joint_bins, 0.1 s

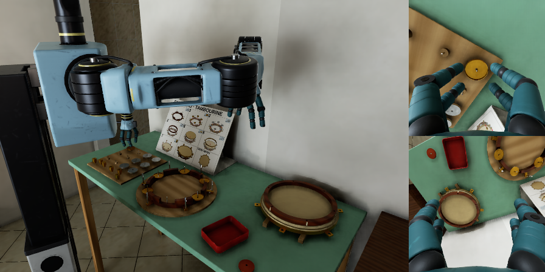R joints 92 31 -83 85 -89 98 144, 522 -125 364, 0 0 -100, 0 100 0, 112, tips 19 -66 131, 19 66 131, -19 66 131, -19 -66 131. L joints 40 91 -91 85 -83 39 41, 277 569 56, 0 0 -100, 64 77 0, 40, tips 19 28 131, 19 -28 131, -19 -28 131, -19 28 131. Torso joints 862. Base. Camera 8 -817 651, 43 82 -38, 89 -46 0

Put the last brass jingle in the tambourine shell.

128 128 128 128 128 128 128 255 128 128 128 128 128 128 128 128 128 128 128 128 128 128 128 128 128 128 128 92 128 128 128 128 128 128 128 128 128 128 128 128 128 128 128 128
